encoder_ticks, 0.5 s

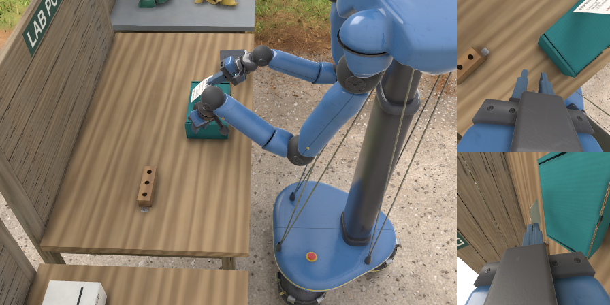R joints -3 -17 130 -4 -56 94, 501 -203 183, 84 -1 -55, -55 0 -84, 0. L joints -18 13 108 13 -99 -30, 533 12 159, 28 -33 -90, -79 -61 -2, 26. Torso joints 668. Base. Camera 355 1189 1346, 4 -67 -75, -100 -4 -2
2009,1853,3531,2003,1406,3119,0,1840,2201,3275,2201,926,1712,26,668,0,0,2048

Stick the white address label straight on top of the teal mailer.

2014,1850,3531,2010,1408,3112,0,1840,2201,3275,2201,926,1712,26,667,0,0,2048
